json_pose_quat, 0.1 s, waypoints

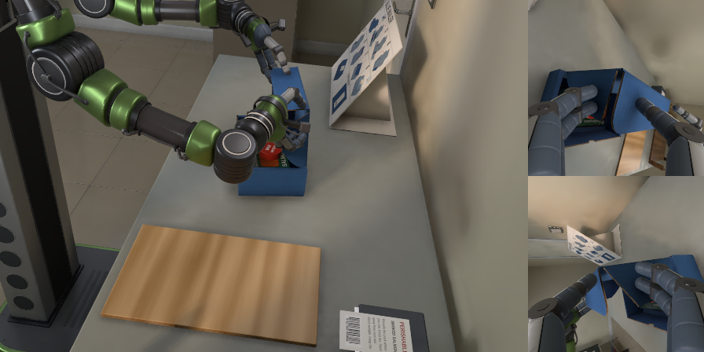R 631 -112 214, 45 79 -42, -1 -46 -89, 48, tips 0 -33 145, 12 32 146, -12 32 147. L 575 107 212, 62 -47 -62, 23 -65 72, 48, tips 0 33 146, 12 -32 147, -12 -31 147. Base. Camera 642 -1070 757, -6 81 -59, 99 13 7
{"right": {"position": [0.631, -0.112, 0.214], "rotation": [0.503, -0.833, 0.125, -0.194], "gripper": 0.048, "thumb": [0.000, -0.033, 0.145], "index": [0.012, 0.032, 0.146], "middle": [-0.012, 0.032, 0.147]}, "left": {"position": [0.575, 0.107, 0.212], "rotation": [0.343, 0.869, 0.239, 0.265], "gripper": 0.048, "thumb": [0.000, 0.033, 0.146], "index": [0.012, -0.032, 0.147], "middle": [-0.012, -0.031, 0.147]}, "base": [0.000, 0.000, 0.000]}

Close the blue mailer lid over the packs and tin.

{"right": {"position": [0.621, -0.098, 0.209], "rotation": [0.498, -0.835, 0.098, -0.212], "middle": [-0.012, 0.033, 0.146]}, "left": {"position": [0.577, 0.110, 0.210], "rotation": [0.353, 0.857, 0.237, 0.290], "gripper": 0.044, "thumb": [0.000, 0.030, 0.145], "middle": [-0.012, -0.030, 0.147]}}
